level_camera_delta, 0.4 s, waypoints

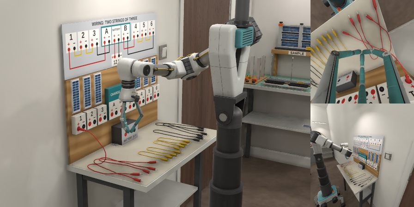R -116 671 1916, 0 100 1, -100 0 -1, 3, tips 0 -9 198, 6 3 197, -7 3 197. Base. Camera 1631, 0 27 96, 100 0 0

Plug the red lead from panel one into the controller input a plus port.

R562535515498576499509t500496502i505503502m495503502 B500500500
